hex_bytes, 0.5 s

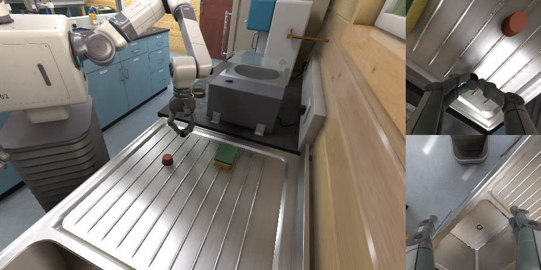R -412 264 234, 0 100 0, 93 0 37, 126, tips 0 -75 146, 12 74 147, -12 74 147. L -54 448 634, 0 100 0, -97 0 -25, 12, tips 0 15 145, 12 -13 146, -12 -15 146. Camera 1396, 3 59 81, 100 -5 0

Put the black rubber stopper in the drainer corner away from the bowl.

7FA7FD8028008008010008008008008008008008008008006F2805948800800801FFF800800800800800800800800800
